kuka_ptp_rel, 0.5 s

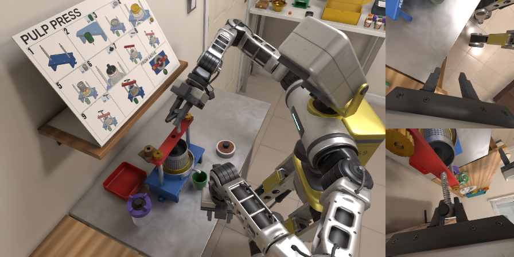R joints 115 40 -94 111 -94 48 34, 494 -17 304, 54 57 -62, -72 69 0, 21. L joints 107 59 -104 124 97 -85 -35, 359 219 122, 0 -1 -100, -99 15 0, 45. Torso joints 402. Base. Camera 439 612 894, -1 -71 -71, -100 2 -1

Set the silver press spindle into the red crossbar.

R: PTP_REL {A1 -1.45, A2 -2.60, A3 0.26, A4 -4.32, A5 1.29, A6 -0.86, A7 -3.50}
R: GRIP(10.1)
L: PTP_REL {A1 -0.01, A2 0.03, A3 0.00, A4 -0.03, A5 0.00, A6 0.01, A7 -0.06}
